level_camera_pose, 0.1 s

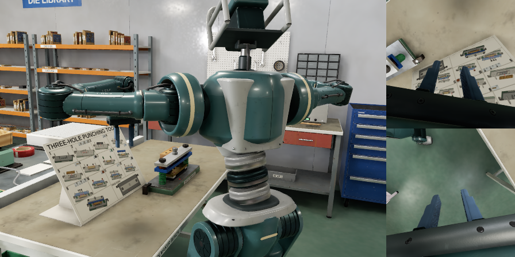R 307 294 1421, -1 100 0, -64 0 77, 38. L -238 307 1147, 0 100 0, -88 1 -47, 38. Base. Camera 561, 1 21 98, 100 -2 0
R577573605499600500436500577038 L440577537500600500412501453038 B500500500

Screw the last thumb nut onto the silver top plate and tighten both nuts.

R577573605500600500436500577038 L435574528500600500418500443038
